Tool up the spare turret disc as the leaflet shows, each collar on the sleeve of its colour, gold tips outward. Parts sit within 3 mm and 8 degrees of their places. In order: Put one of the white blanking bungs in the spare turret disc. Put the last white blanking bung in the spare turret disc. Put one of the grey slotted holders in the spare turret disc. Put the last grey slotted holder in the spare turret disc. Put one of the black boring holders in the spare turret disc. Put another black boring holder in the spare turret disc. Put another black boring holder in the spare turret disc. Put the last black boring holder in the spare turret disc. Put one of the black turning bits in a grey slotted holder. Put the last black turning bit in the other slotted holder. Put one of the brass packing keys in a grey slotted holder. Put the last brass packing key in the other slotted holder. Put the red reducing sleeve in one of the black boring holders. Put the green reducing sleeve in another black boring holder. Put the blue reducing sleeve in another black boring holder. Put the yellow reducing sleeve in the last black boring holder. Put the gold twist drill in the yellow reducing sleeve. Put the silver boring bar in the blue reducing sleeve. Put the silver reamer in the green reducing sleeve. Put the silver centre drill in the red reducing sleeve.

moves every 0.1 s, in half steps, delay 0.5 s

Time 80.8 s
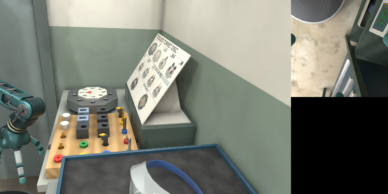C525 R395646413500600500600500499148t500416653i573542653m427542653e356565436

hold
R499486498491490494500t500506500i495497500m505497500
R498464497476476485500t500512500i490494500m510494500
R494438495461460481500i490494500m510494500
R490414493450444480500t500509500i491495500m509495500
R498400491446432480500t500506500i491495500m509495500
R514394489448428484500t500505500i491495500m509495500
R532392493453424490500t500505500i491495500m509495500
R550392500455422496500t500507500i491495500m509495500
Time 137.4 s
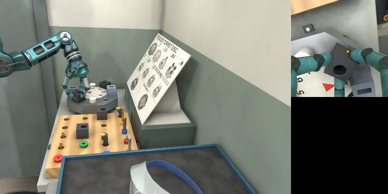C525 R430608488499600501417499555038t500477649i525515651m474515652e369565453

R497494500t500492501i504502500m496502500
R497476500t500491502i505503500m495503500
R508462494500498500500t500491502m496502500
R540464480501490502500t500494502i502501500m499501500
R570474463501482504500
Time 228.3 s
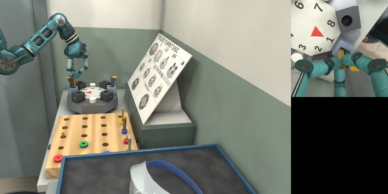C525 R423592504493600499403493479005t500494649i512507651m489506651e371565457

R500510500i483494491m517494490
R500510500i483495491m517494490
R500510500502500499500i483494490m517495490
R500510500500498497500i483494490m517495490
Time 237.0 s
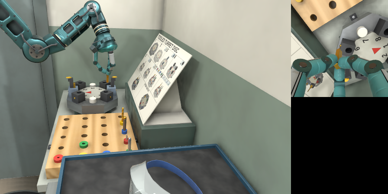C525 R462577484504600507433498575005t500487653i505503649m488507653e398553465

R498546501m516487489
R500544497t499512494i496497498m514488491
R499534498t499510495i499499499m512489492
R500516500t499510495m512489492
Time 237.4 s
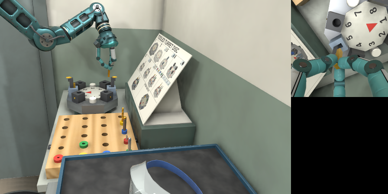C525 R460581510504600501433502575005t500487653i505503649m488507653e400546480

Rt499511495m512489492
R500498500t499511495m512489492
Rt499511495m512489492
R502500499t499512494m512489492
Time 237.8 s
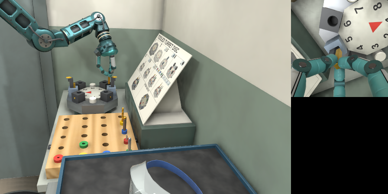C525 R460590511504600501434502575005t500487652i505503649m488507653e398547480

R504502502502500496500t499512494m512489492
R505504504t499512494m512489492
R504506502503500498500t499512494m512489492
R504506502t499512494m512488492
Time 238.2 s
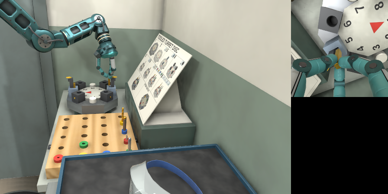C525 R460592512505600501434502575006t500487653i506504649m488507653e398547480

R503508500t499512494m512488492
R500510500t499511494m512488492
R500512500t499512494m513488491
R500512500t499513494i496497498m514487490
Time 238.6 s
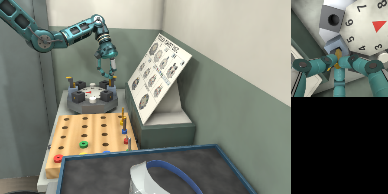C525 R460592512506600502434503575006t500487653i506504649m488507653e398548480

R502510499t499511495i498499499m512488492
R500510500498500501500t499511495m512489492
R500510500t499511495i499499499m512488492
R500510500500500503500t499512494m512488491
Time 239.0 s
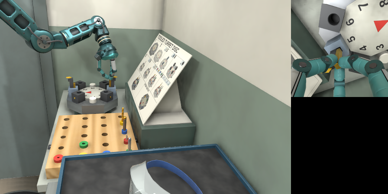C525 R461594512507600503434502575006t500487652i506504649m488507653e398548479

R500510500t499512494m512488491
R500508500t499512494m512488491
R500508500t499511494m512488491
R500510500t499511495m512488492
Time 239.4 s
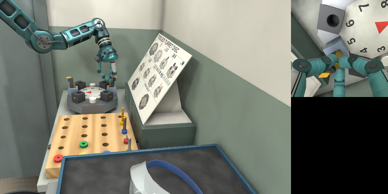C525 R461596512506600502434502575006t500487653i506504649m488507653e397548479

R500510500t499511495m512488492
R500510500t499511495m512488492
R500510500t499512494m512488492
R500508500t499512494m512488492
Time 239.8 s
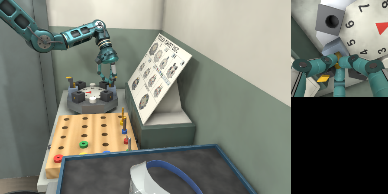C525 R461598512505600502434502575006t500487653i506504649m488507653e398548479

Rt499512494i499499500m512488492
Rt499511495m512488492
Rt499512494i498498499m513487491
Rt499512494m513487491
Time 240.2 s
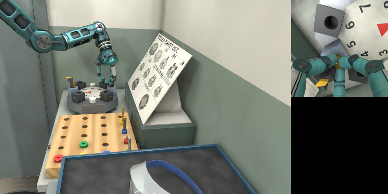C525 R460600512505600502434502575006t500487653i506504649m488507653e398548479

R500502500500498503500t500506497i499499499m507493496
Rt500500501i501500500m500500501
R500502500500498500500t500499500m499500500
Rt500498500i502501501m499501500
Rt500498499i503501500m498501499
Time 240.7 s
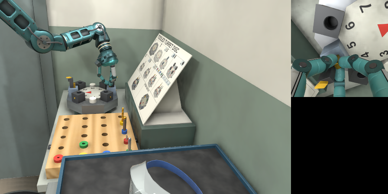C525 R460601512505600502434502575006t500487653i506504650m488507653e397548479

Rt500497499i503502500m498501499
R500488500t500492499i509505501m493504499
R500466500t500488499i513508502m490506499
R502446496t500491500i512507502
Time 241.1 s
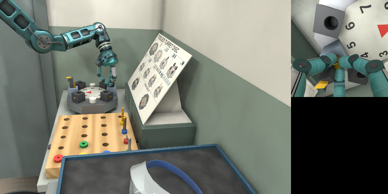C525 R460601512504600502432501574009t500485653i507504650m487508654e398548479

R504434489i509505502m495503500
R516442461502500503500
R532462419505500506500
R538482387506500505500
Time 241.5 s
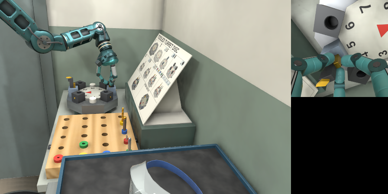C525 R460599512504600502433501574019t500480652i512507650m483510652e397548479

R536494374506500505500
R526498371505500504500
R518498373504500502500
R508500372
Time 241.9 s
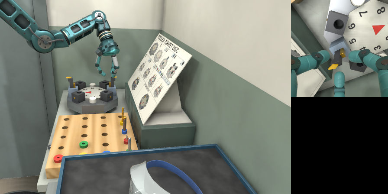C525 R463587506503600504432500574037t500473652i523513652m476514652e399548478

R500500373501500502500
R492500372
R485500372
R476502373499498498500
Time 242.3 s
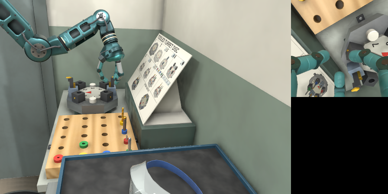C525 R469585479500600509432494573038t500473652i523513652m476514652e402552464

R468500377496498498500
R458502379
R450504382494500499500
R444512387493500498500
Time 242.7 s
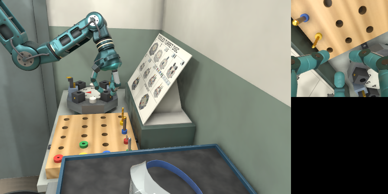C525 R468585451499599510432492573038t500473652i523513652m476514652e399556450

R440526392492500499500
R436546403493500500500
R437568418493502500500
R446588438493504500500
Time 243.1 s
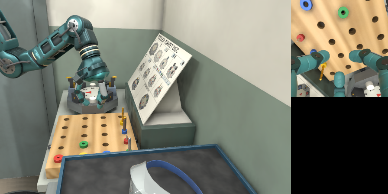C525 R459586424500600509432494573038t500473652i523513652m476514652e392560440

R463604460493504500500
R479602478
R492580493
R499548498
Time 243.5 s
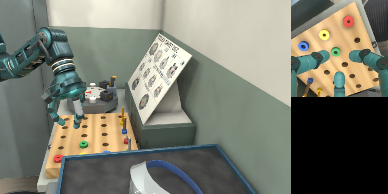C525 R446593401501600504432498573038t500473652i523513652m476514652e380563435

R500520500
hold
hold
Rt500503500i498499500m502499500
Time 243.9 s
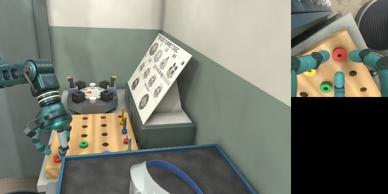C525 R438614393500600501433499574038t500473652i523513652m476514652e369566437

R501502502t500505500i496498500m504498500
hold
Rt500505500i496498500m504498500
Rt500505500i496498500m504498500
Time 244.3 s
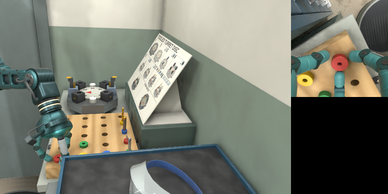C525 R438618393500600500433500574037t500473652i523513652m476514652e368566438

Rt500505500i496498500m504498500
Rt500501500i499500500m501500500
Rt500505498i493496497m507496497
Rt500510495i487493493m513493493
Rt500513493i483490491m516491491
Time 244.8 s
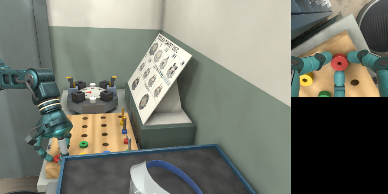C525 R438618393500600500433500574029t500478652i520512652m480512652e368566438

R498498501
R498478501i485491492
R502454499t500511495
R505432504
R510418513501498502500
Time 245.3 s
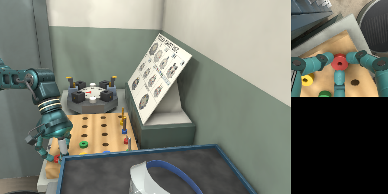C525 R438618393500600500433500574024t500480652i518510652m482510652e368566438

R522412536501494502500
R535416564504492502500
R544438589505490504500
R547462607505488504500
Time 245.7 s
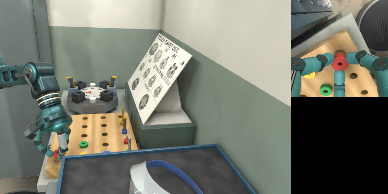C525 R438612393500600500433500574023t500481652i518510652m482510652e369566438

R540482617505488504500
R533492622504488502500
R524498624502488503500
R516500625502490503500
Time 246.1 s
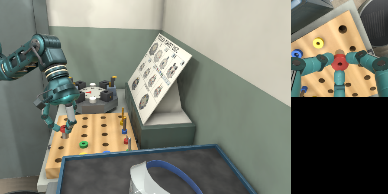C525 R444594403500600502430499571023t500481652i518510652m482510652e375565436

R506500625504490502500
R498500626503490500500
R488498626501490502500
R480498624501490502500
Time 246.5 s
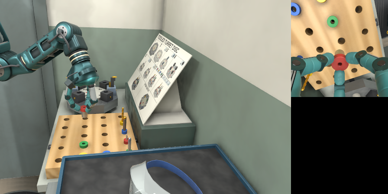C525 R453590429497600504424495565023t500481652i518510652m482510652e382563441

R470498621500490500500
R464500619500490500500
R454500616500490500500
R447500614499490498500
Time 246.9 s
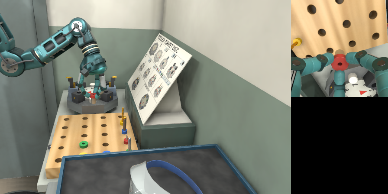C525 R454590453496600504420494559023t500481652i518510652m482510652e385562449

R439498610499490496500
R431498606499490496500
R424500599499490496500
R424504589499492496500
